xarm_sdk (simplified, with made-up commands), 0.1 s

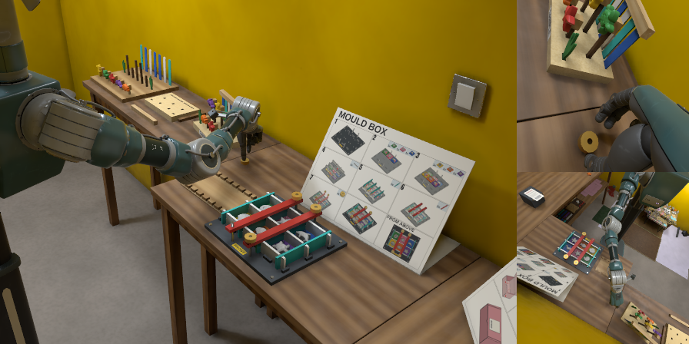R 745 -62 43, 0 -1 -100, 86 50 0, 42, tips 15 18 125, 24 75 125, 6 75 126, -10 40 66, -22 39 60. Base. Camera -448 -974 833, 70 50 -50, 59 -81 2
arm.set_servo_cartesian([745.0, -61.7, 43.0, -180.0, 0.3, 120.3])
arm.set_gripper_position(371)
arm.move_thumb(15.2, 18.2, 124.7)
arm.move_index(23.7, 75.4, 125.4)
arm.move_middle(6.3, 74.9, 125.6)
arm.move_ring(-9.8, 39.8, 66.0)
arm.move_little(-21.5, 38.6, 59.7)
base.move(0.0, 0.0, 0.0)

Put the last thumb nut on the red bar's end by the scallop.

arm.set_servo_cartesian([744.3, -61.8, 34.2, -180.0, -0.5, 120.3])
arm.set_gripper_position(370)
arm.move_thumb(15.3, 18.8, 124.7)
arm.move_ring(-9.9, 39.7, 66.0)
arm.move_little(-21.3, 38.5, 59.7)
